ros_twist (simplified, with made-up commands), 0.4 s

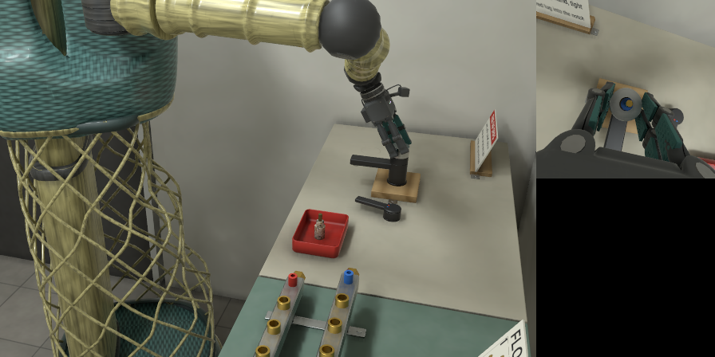R 762 -152 130, 45 -24 -86, -45 -90 2, 46. Base. Camera 202 -1614 842, 12 87 -47, 99 -14 0

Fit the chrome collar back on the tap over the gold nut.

twist: {linear: {x: 0.003, y: -0.001, z: -0.022}, angular: {x: 0.00, y: 0.00, z: 0.00}}
gripper: {position: 0.036}
cmd_vel: {linear: {x: 0.000, y: 0.000}, angular: {z: 0.000}}
